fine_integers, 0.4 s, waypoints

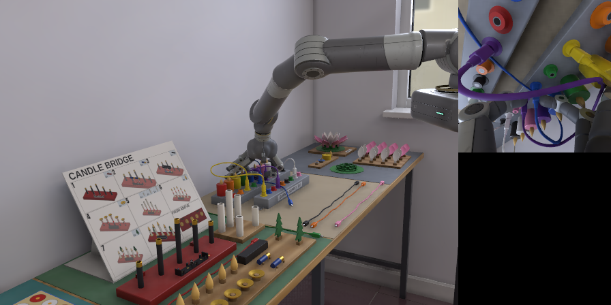R 517 -533 57, 0 -34 -94, 99 -15 6, 20, tips 0 -25 158, 30 128 154, 0 18 158, -30 124 158. Base. Camera 798 1182 570, -9 -97 -23, -99 10 -4
51735,-53300,5686,21724,18566,-3227,1977,0,-2498,15799,3034,12763,15418,0,1810,15777,-3034,12368,15797,0,0,0

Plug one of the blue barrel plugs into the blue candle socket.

52020,-53292,6474,21778,18562,-3293,2740,0,-2275,15803,3034,12664,15515,0,2810,16077,-3034,12519,15650,6,-1,2
